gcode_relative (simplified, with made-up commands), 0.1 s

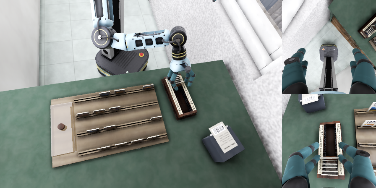R 584 -349 100, 51 -28 -81, -64 -76 -14, 46, tips 19 -31 131, 19 31 131, -19 32 131, -19 -31 131. L 494 -4 336, 0 0 -100, 0 -100 0, 112, tips 19 66 131, 19 -66 131, -19 -66 131, -19 66 131. Base. Camera 556 -771 759, -14 38 -92, 84 54 10

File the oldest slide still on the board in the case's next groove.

T1 G91 G1 X-1.2 Y-1.0 Z-1.1 A0.0 B0.0 C0.0 S46.1
T1 M100 (middle) 0.0 -0.9 0.3
